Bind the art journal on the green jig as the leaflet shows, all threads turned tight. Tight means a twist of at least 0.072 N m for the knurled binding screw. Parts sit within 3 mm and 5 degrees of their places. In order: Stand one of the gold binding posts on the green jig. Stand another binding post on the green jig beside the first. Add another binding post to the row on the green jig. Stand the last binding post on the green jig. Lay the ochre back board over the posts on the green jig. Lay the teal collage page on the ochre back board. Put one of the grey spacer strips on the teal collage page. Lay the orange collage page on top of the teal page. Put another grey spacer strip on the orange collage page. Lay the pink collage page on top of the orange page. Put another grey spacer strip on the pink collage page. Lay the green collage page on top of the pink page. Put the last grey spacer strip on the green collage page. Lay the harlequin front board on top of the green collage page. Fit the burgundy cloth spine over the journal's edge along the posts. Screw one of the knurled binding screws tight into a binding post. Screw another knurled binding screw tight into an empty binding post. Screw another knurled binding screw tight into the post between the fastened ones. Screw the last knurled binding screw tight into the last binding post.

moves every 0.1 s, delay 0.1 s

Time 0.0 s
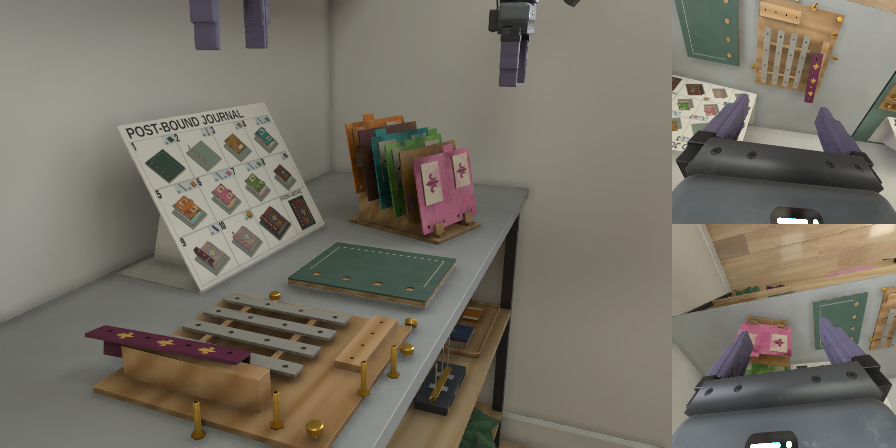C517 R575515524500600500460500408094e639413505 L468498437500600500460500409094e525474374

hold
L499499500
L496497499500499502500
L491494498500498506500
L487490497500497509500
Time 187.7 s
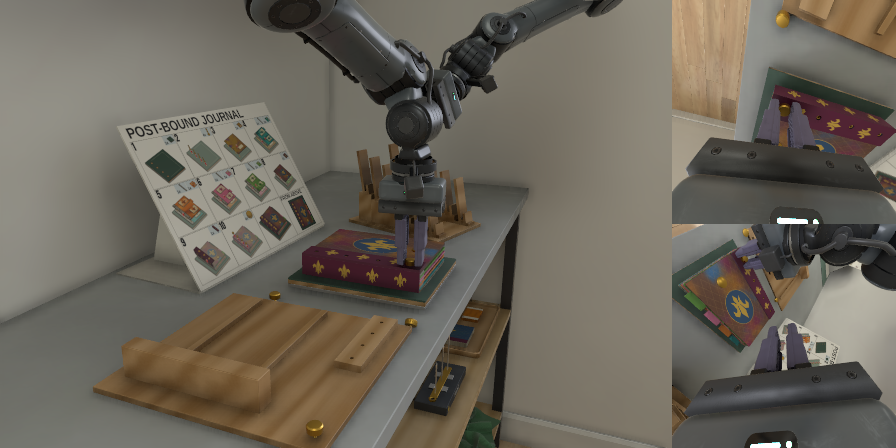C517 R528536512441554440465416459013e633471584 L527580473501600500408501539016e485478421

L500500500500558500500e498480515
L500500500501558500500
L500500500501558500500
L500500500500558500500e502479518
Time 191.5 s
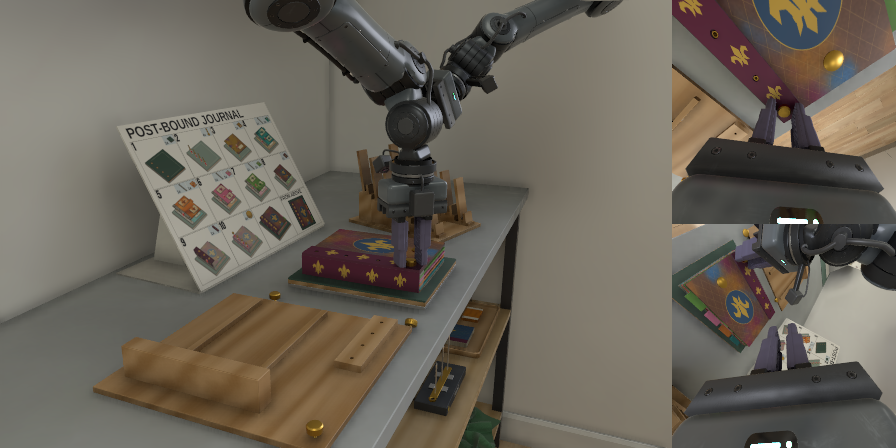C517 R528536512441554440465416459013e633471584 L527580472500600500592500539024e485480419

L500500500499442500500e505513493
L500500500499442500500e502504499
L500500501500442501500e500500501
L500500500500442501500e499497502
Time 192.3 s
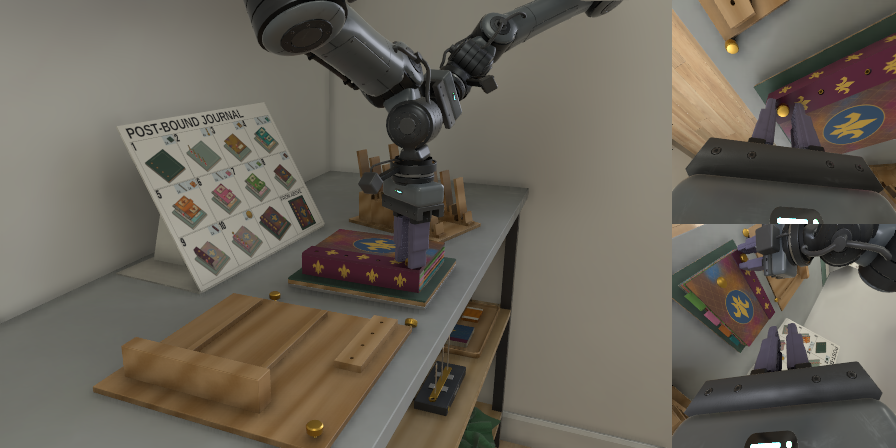C517 R528537512441554440465416459013e633471584 L527580473500600500442500581024e487485416

L500500500499442500500e501502499
L500500500499442500500e501502500
L500500500500442500500e500499500
L500500500500442500500e500500499
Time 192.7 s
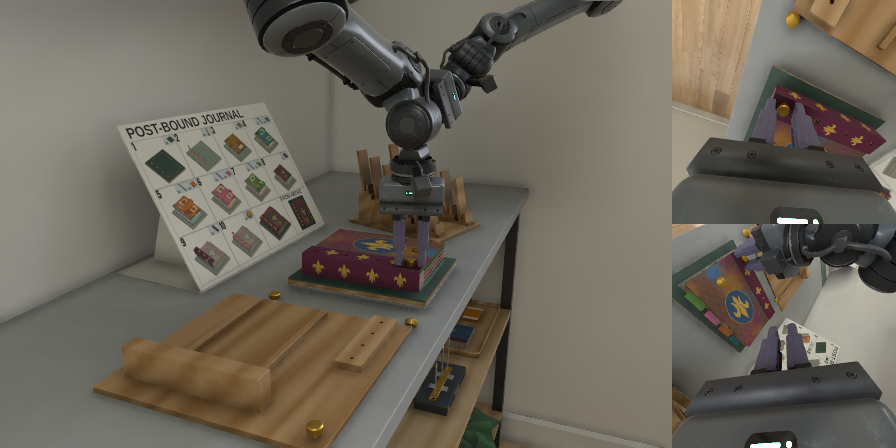C517 R528536512441554440465416459013e633471584 L527580473500600500400500505024e487485416

L500500500500444500486
L500501500500456500500
L500501499500472500500
L500500500500498500500e499498501
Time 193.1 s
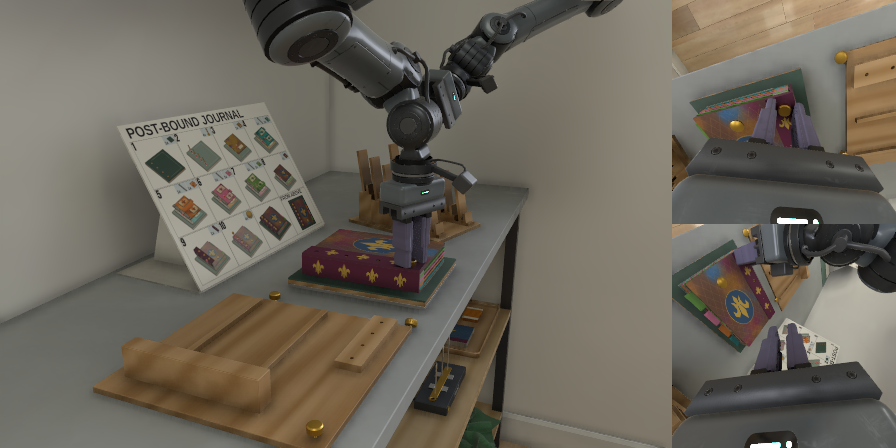C517 R528536512441554440465416459013e633471584 L527580473500600500430500428024e489489414

L500500500500523500500
L500499501500542500500
L500499501500553500500
L500499501500557500500e493482511
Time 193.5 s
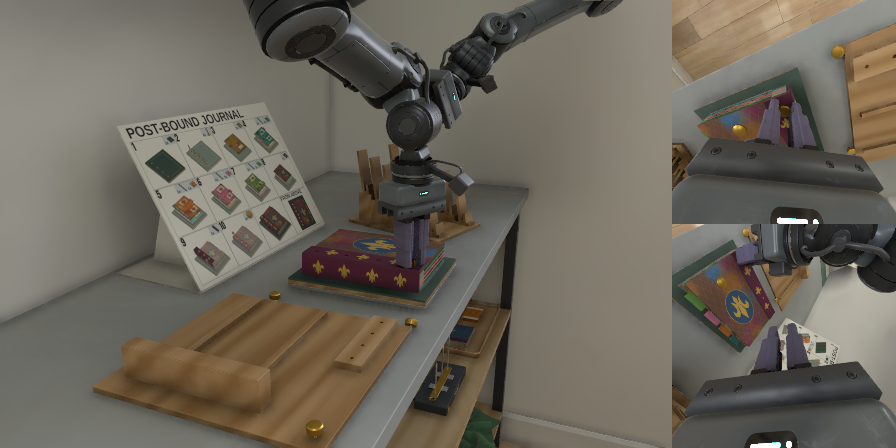C517 R528536512441554440465416459013e633471584 L527580472500600500412500453016e487486416

L500499500500558500500
L500499500500559500500
L500499500500558500500e496481513
L500499500500558500500
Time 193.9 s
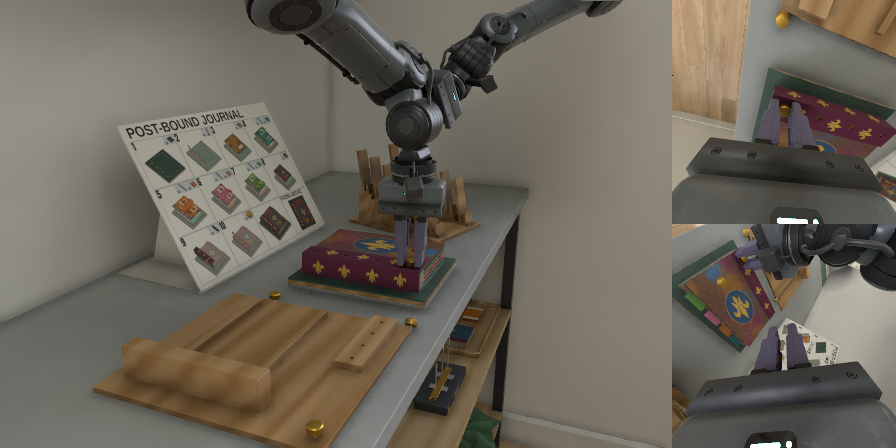C517 R528536512441554440465416459013e633471584 L527580473500600500408500540016e485479421

L500499500500558500500e498480515
L500499500500558500500
L500499500500558500500e500479516
L500499500500558500500
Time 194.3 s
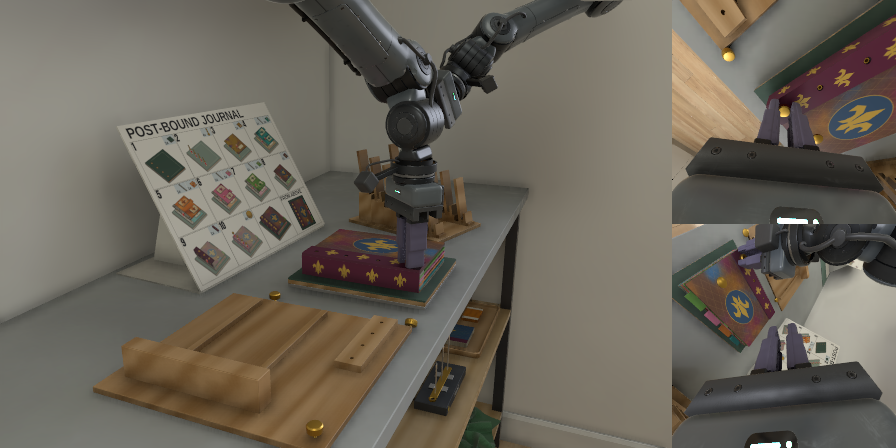C517 R528536512441554440465416459013e633471584 L527580472500600500473500596016e484470427

L500499501500558500500
L500499501500558500500e503478517
L500499500501558499500e503486511
L500499500501558499500e501491505
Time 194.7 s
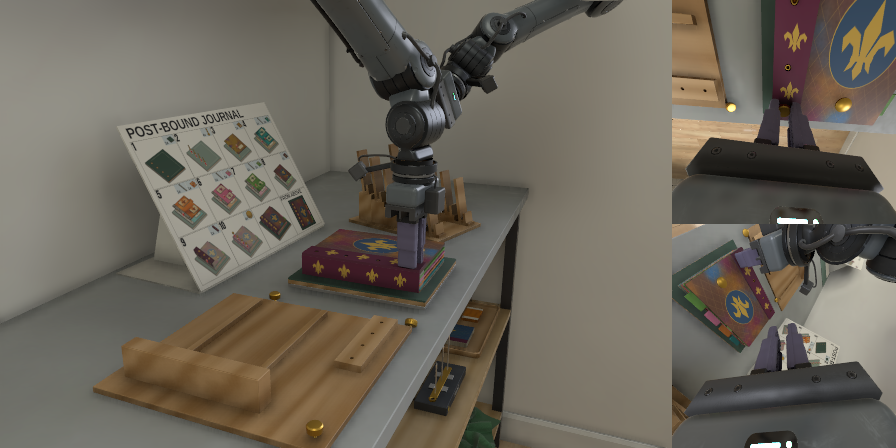C517 R528536512441554440465416459013e633471584 L527580472500600499559501581016e486461435

L500499500500558500500e501496503
L500499501500558500500e500500500
L500499501500558500500e500500500
L500499500501558500500e500497501
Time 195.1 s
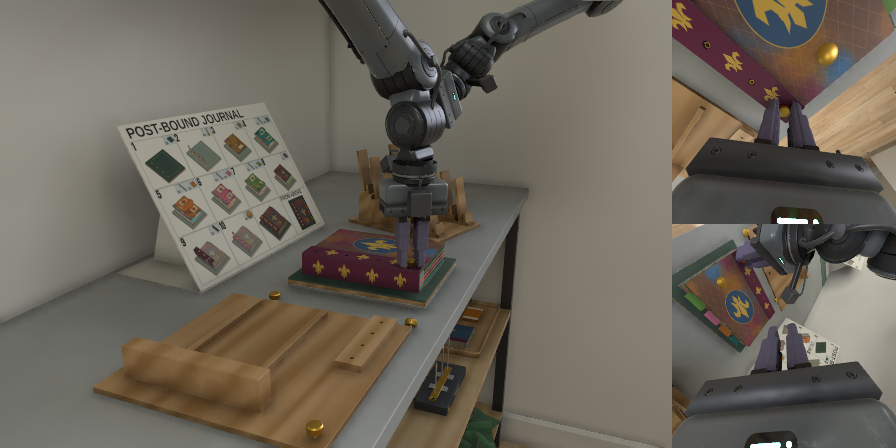C517 R528536512441554440465416459013e633471584 L527580472500600500600500505016e486459437

L500499500501558500500e499498499
L500499501500558500500e499503497
L500499501500558500500e499499499
L500499501500558500500e501498502
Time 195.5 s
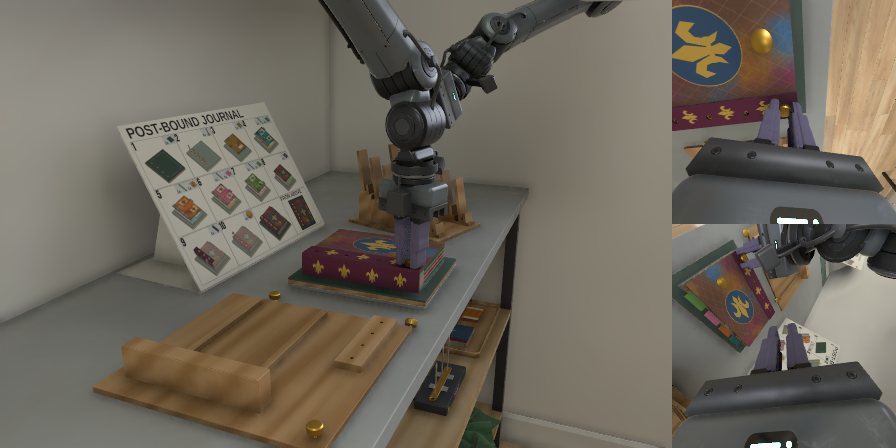C517 R528536512441554440465416459013e633471584 L527580472500600500566500425016e486459436

L500499501500556500510
L500499501500545500508
L499499501500531500500
L499500499500515500500
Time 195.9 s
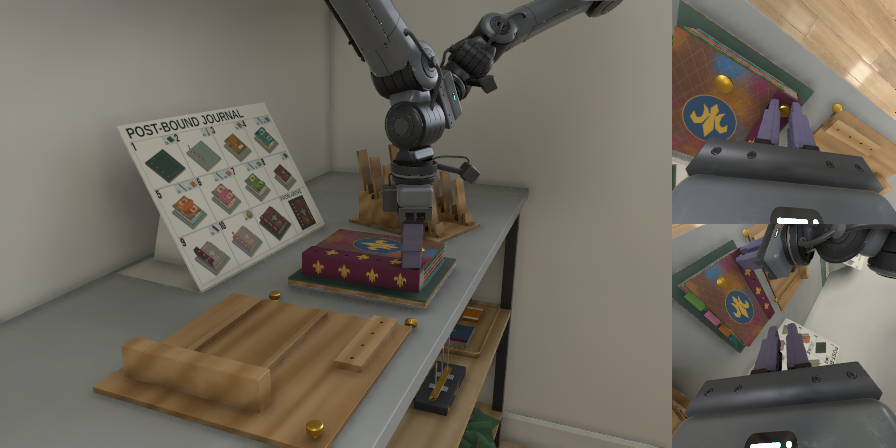C517 R528536512441554440465416459013e633471584 L527580473500600500491500400022e487456440

L500500499
hold
L500500500500500500500
hold
hold
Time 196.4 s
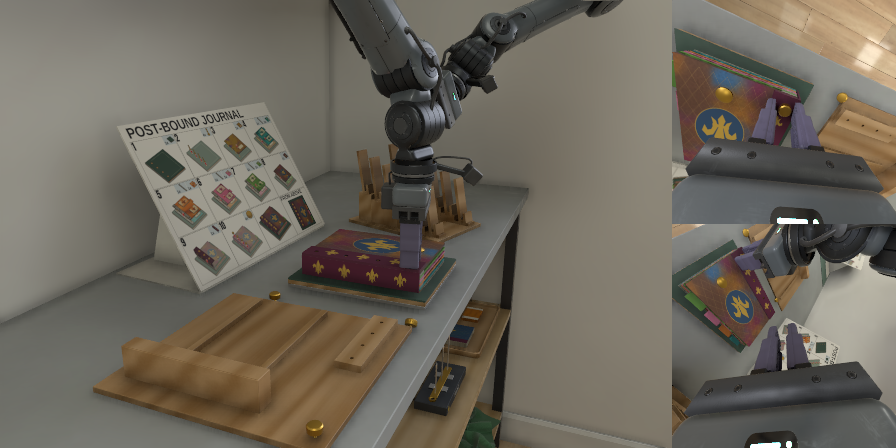C517 R528536512441554440465416459013e633471584 L527580473500600500478500403024e488455441

hold
L500500500500486500500
L500500500500470500500e491520480
L501500500500457500500e489535468
L500500499500447500500e492534469
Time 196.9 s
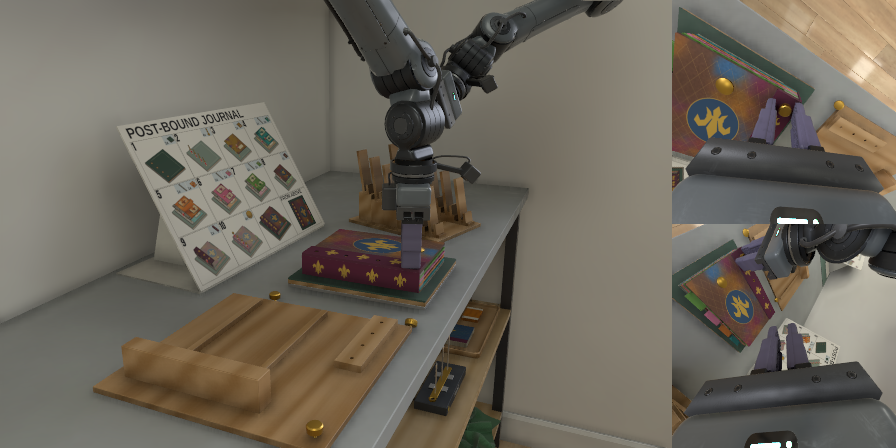C517 R528536512441554440465416459013e633471584 L527580473500600500500500400024e486459437

L499501500500444500500
L499501501500443500500
L500500501500442500500
L500500500500442500500
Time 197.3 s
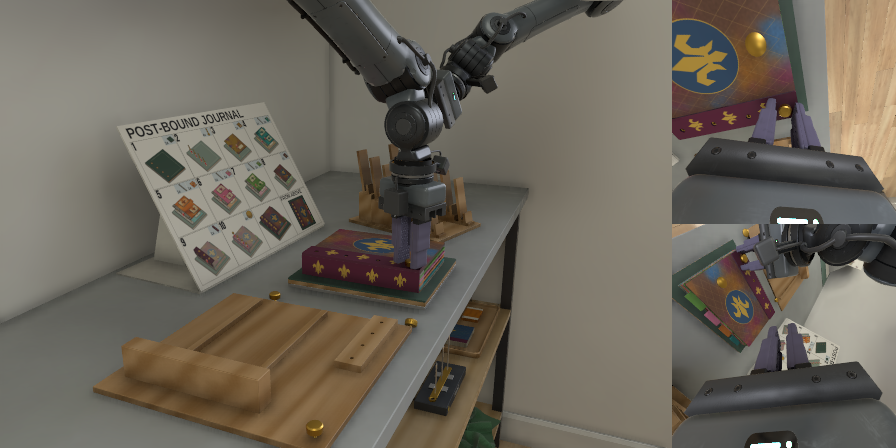C517 R528536512441554440465416459013e633471584 L527580473500600500575500434024e484471426

L500500500500442500500
L500500500500442500500e503513492
L500500500499443500500
L500500500499442500500
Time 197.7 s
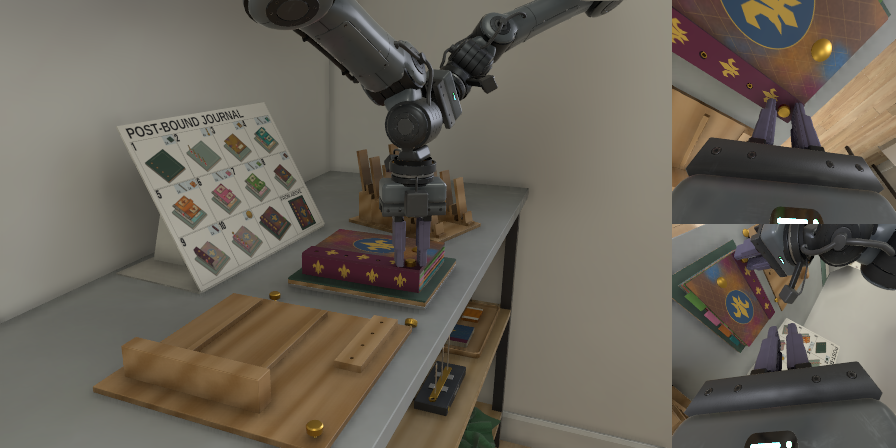C517 R528536512441554440465416459013e633471584 L527580473500600500599499517024e485479420

L501500500500442500500
L500500500500443501500e504511493
L500500500499443501500e501503499
L500500500500442500500e501502500
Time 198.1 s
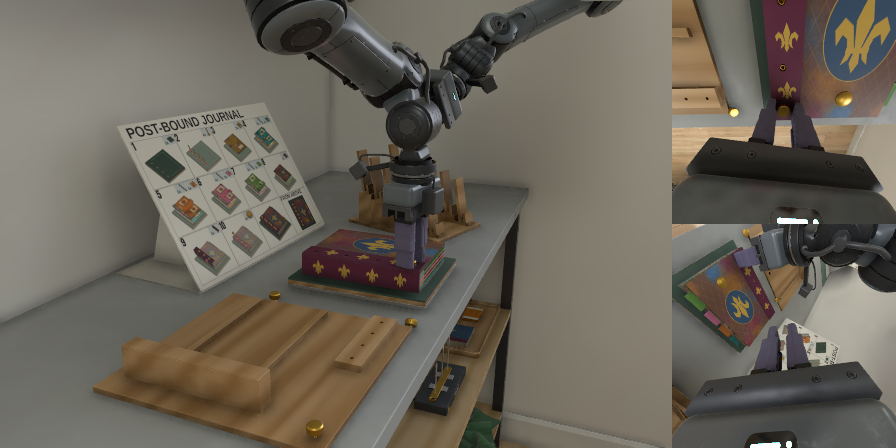C517 R528536512441554440465416459013e633471584 L527580472500600500549500587024e487485416

L500500500500442500500e499498501
L500500500500442500500e500499501
L500500501500442500500e500499501
L501501499500443500500e500500500
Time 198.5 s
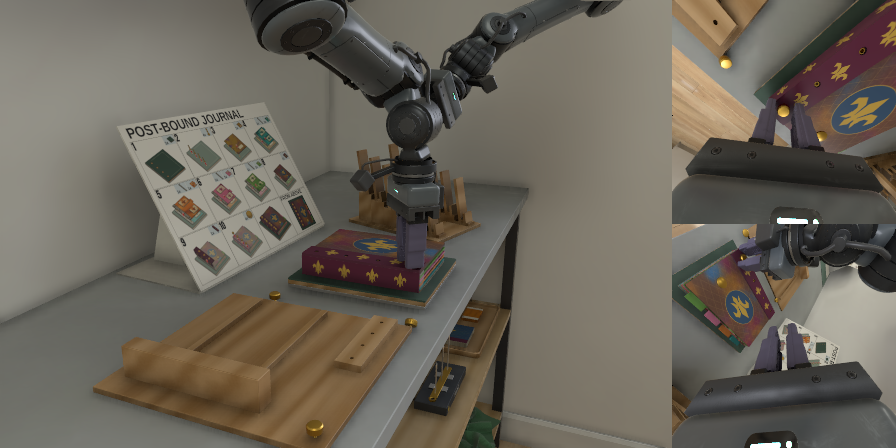C517 R528536512441554440465416459013e633471584 L526580473500600500463500593024e487485416

L500500500500442500500e500500500
L500500500500442499500e501502498
L500500500500442499500e500501499
L500500500500442500500e500499501
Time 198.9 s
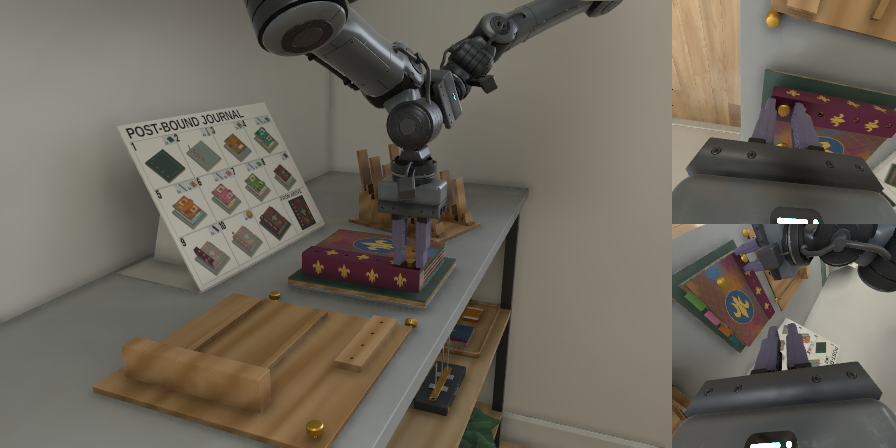C517 R528536512441554440465416459013e633471584 L527580473500600500404500529024e487485416

L500500500500442500500e501501500
L500500500500445500476
L500500500500456500500
L500500500500472500500
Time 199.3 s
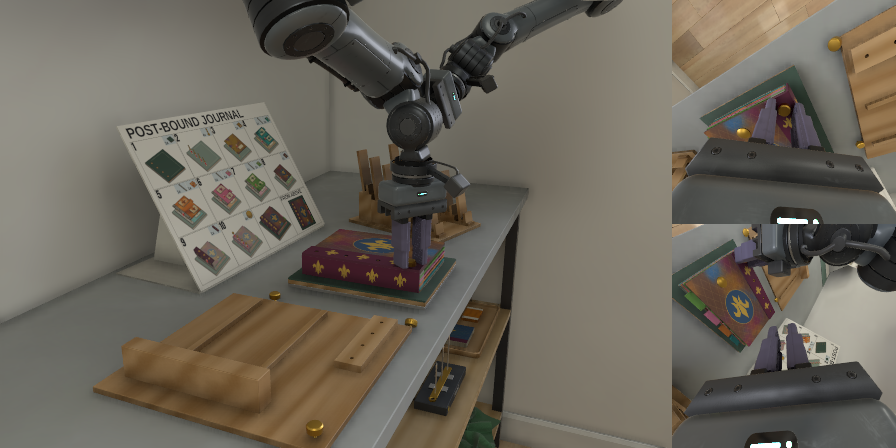C517 R528536512441554440465416459013e633471584 L527580473500600501416500445024e488487415

L500500500500498500500
L500500500500523500500e496492505
L500500500500540500500
L500500500500550500500
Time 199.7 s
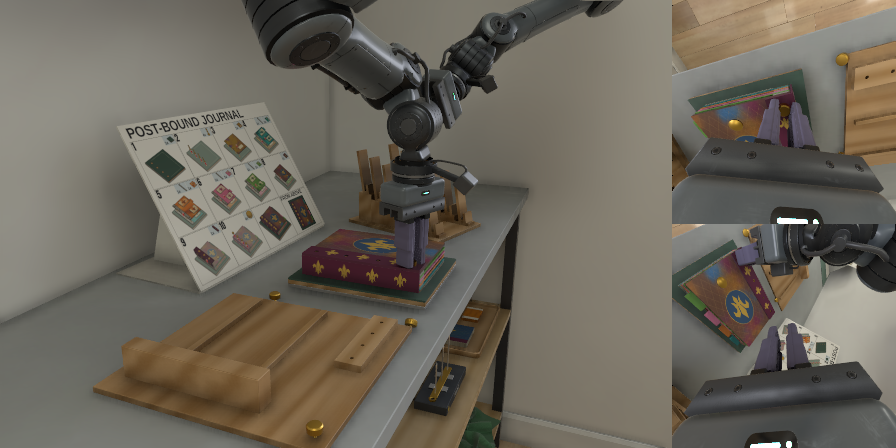C517 R528536512441554440465416459013e633471584 L527580473500600501420500440016e488487414

L500500500500554500500e495484511
L500500500500554500500
L500500500500554501500
L500500500500554501500e497483514
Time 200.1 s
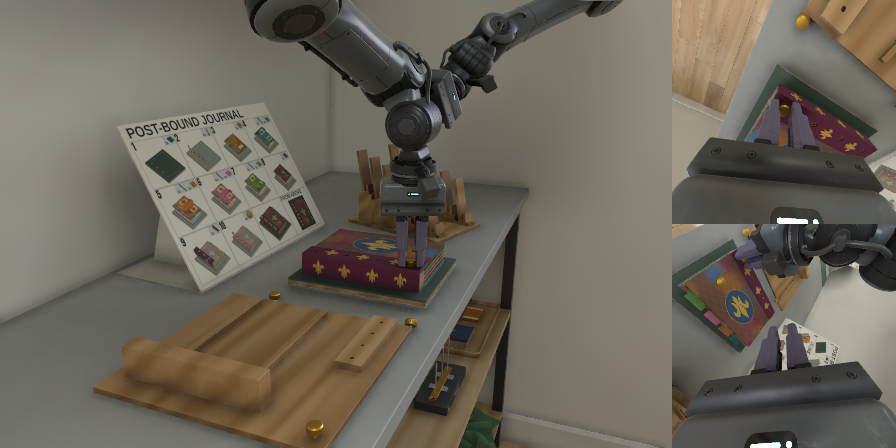C517 R528536512441554440465416459013e633471584 L527580473501600500401501515016e486481419

L499500500500554500500
L499500500500554500500
L500500500501554501500e499481515
L500500501501554501500
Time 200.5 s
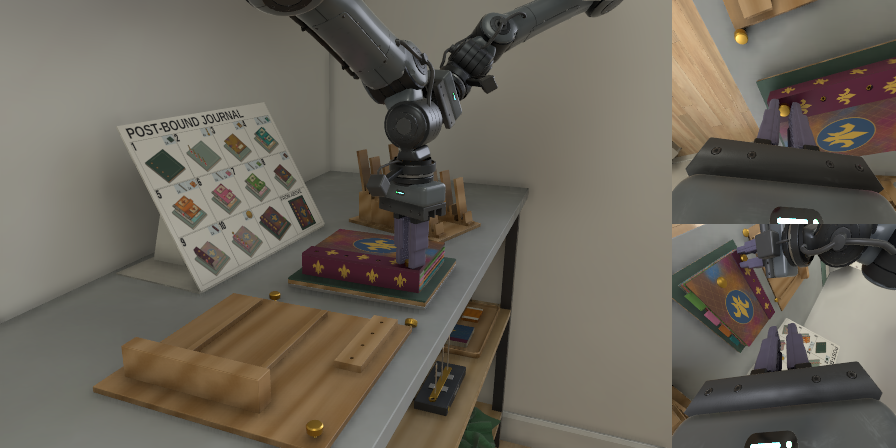C517 R528536512441554440465416459013e633471584 L527580472501600499445501583016e484474424

L499500501500554500500
L499500501500554500500
L500500501501554500500e501491508
L500500501501554500500e501495505
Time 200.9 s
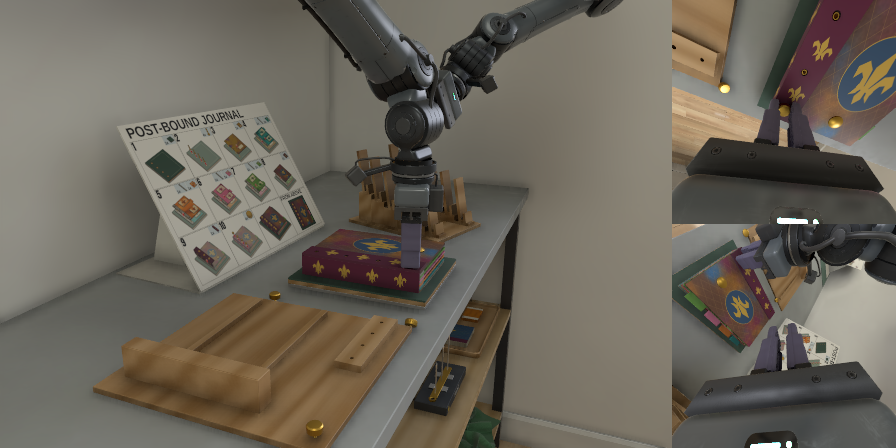C517 R528537512441554440465416459013e633471584 L527580472500600499525500597016e485466431

L500500501501554500500e500497502
L500500501500554500500e499501498
L500500501500554500500e500500500
L500500501501554500500e500499500
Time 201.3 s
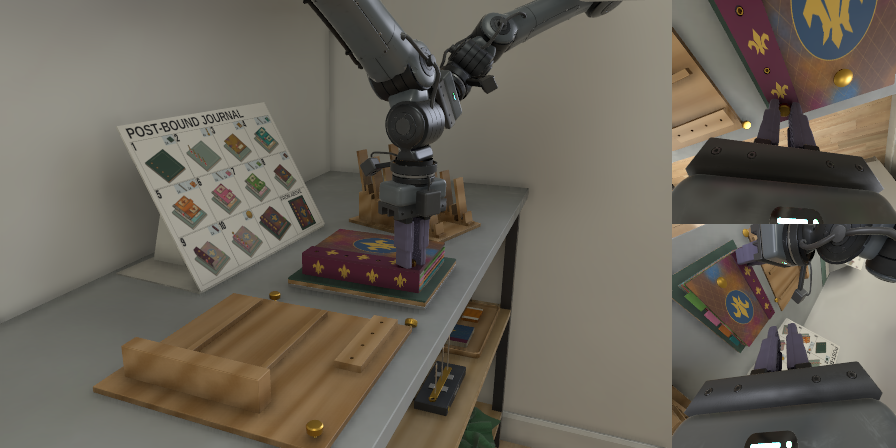C517 R528536512441554440465416459013e633471584 L527580472500600500588500547016e485465432

L500500501501555500500e499502497
L500500500500555500500e500500500
L500500499500555500500e500498501
L500500500500555500500e500503498
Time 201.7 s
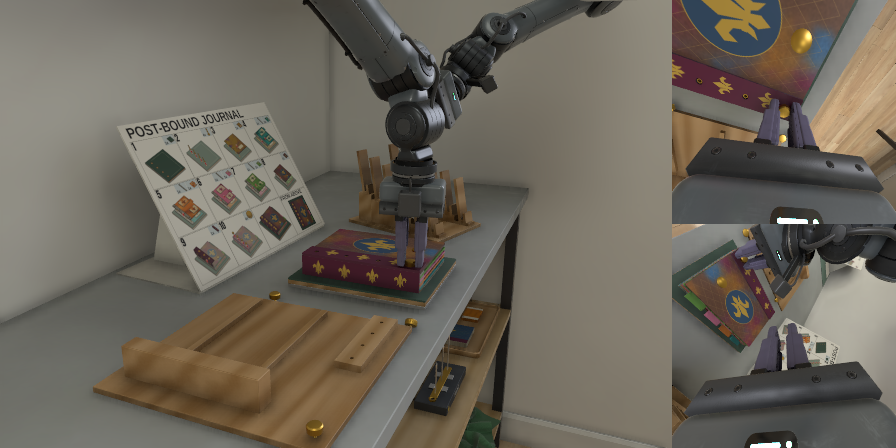C517 R528536512441554440465416459013e633471584 L527580473500600500590500457016e485464432

L499500500500555500500e500500500
L500500500500553500500e500498501
L500500501500543500500
L499500501500531500500
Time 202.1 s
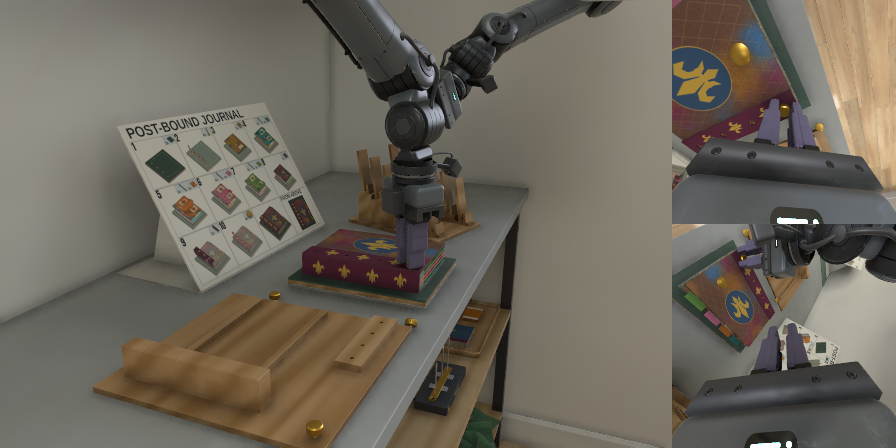C517 R528536512441554440465416459013e633471584 L527580472500600500539500408017e485464432

L499500501500522500500
L499500501500515500500
hold
hold
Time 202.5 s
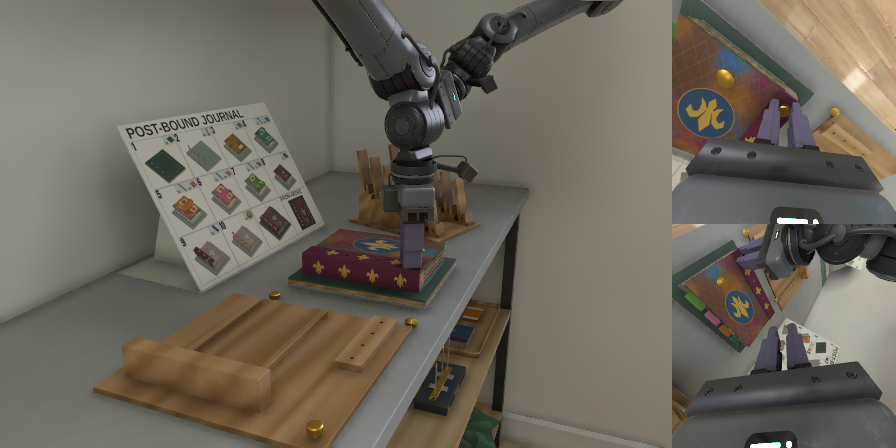C517 R528536512441554440465416459013e633471584 L527580472500600500504500400016e485461434

L500500501500501500500
hold
L500500501501501500516
hold
L500500501500500500500
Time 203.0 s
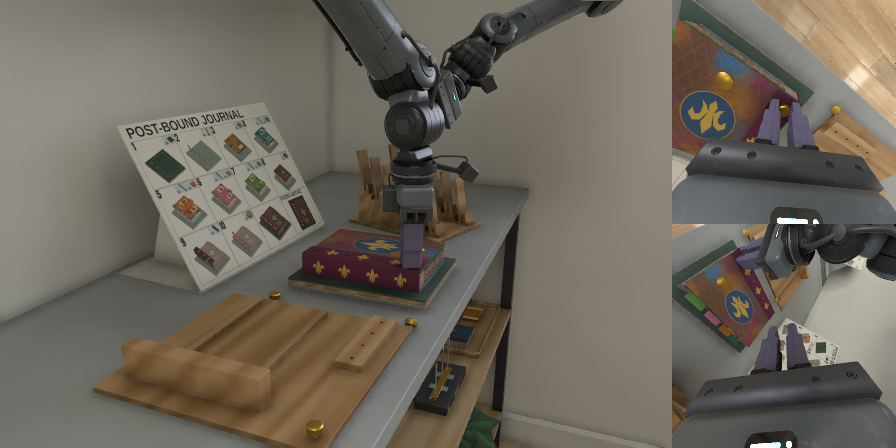C517 R528536512441554440465416459013e633471584 L527580472500600501502501400016e485461434

hold
hold
hold
hold
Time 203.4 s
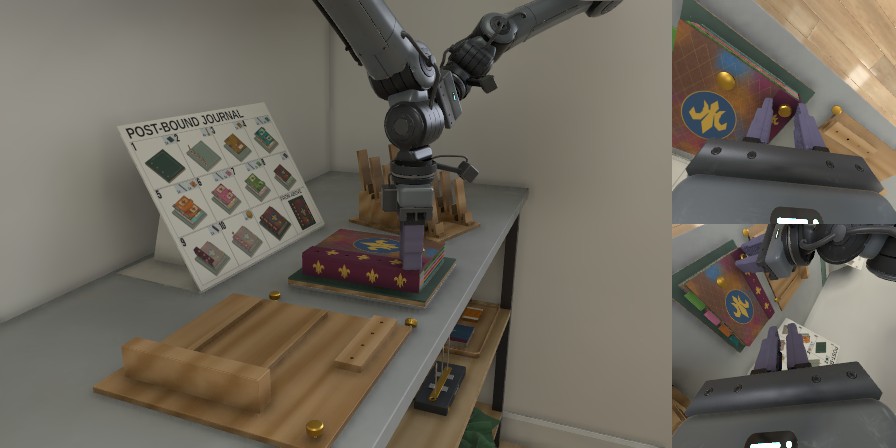C517 R528536512441554440465416459013e633471584 L527580473500600500502500400032e485461435

L500497499
L499492498
L497485493500497500500
L495480486500492500500
L491480474500486500500
